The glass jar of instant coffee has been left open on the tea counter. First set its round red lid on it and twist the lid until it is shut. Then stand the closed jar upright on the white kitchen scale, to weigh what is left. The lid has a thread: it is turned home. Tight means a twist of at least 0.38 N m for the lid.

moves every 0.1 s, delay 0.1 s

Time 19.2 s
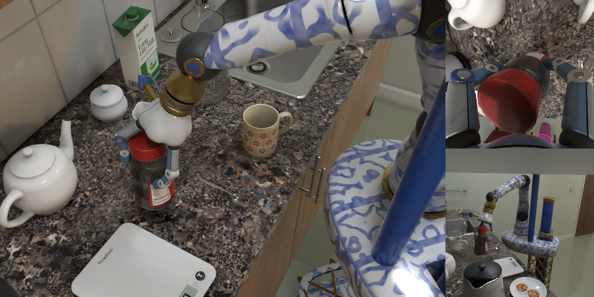C547 R462658388455589495589545509072t500464645i541525647m458524646e567577383

R492499448500491501500e492505496
R492499448499491500500e490507495
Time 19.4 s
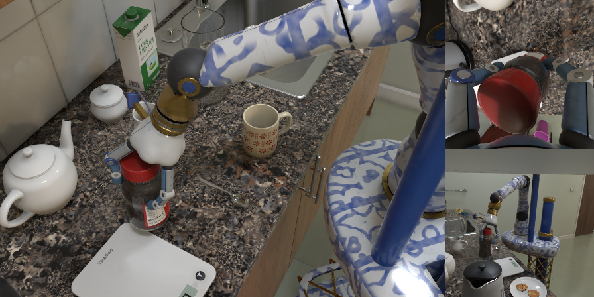C547 R460659377456589493588545514072t500464645i541525647m458524646e565578381

R493501453499492500500e489507496
R494503460499493501500e489507495
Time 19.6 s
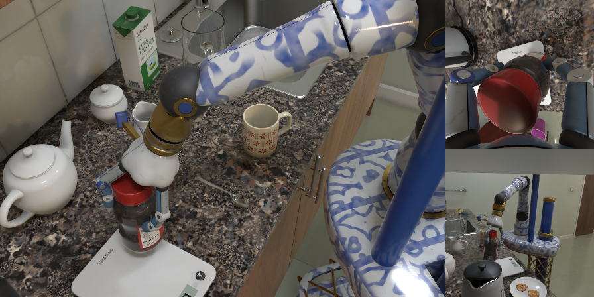C547 R458659365457590490587545520072t500464645i541525646m458524646e563579380

R497507474499495501500e491506496
R499510487500496500500m542477482
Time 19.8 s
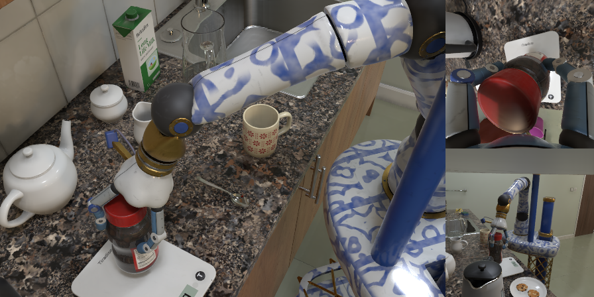C547 R457660356457589488586545525072t500464645i541525647m458524646e561581379

R500507496
hold
